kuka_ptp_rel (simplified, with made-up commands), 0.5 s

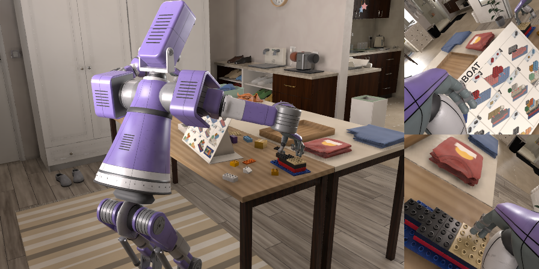R joints 79 70 -69 100 47 -71 76, 509 -401 887, -9 7 -99, 77 -62 -12, 69, tips 16 16 107, 22 99 125, 4 102 125, -10 40 66. L joints 115 45 -73 66 106 -77 -38, 611 223 1114, 0 0 -100, -51 86 0, 46, tips 15 -17 124, 23 -78 125, 6 -78 125, -10 -41 66. Torso joints 450. Base. Camera -1073 -834 1498, 83 47 -30, 48 -88 -3

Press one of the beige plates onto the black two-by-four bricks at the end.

R: PTP_REL {A1 0.75, A2 0.42, A3 0.73, A4 0.74, A5 0.84, A6 -1.31, A7 -0.61}
R: GRIP(67.2)
L: GRIP(46.4)
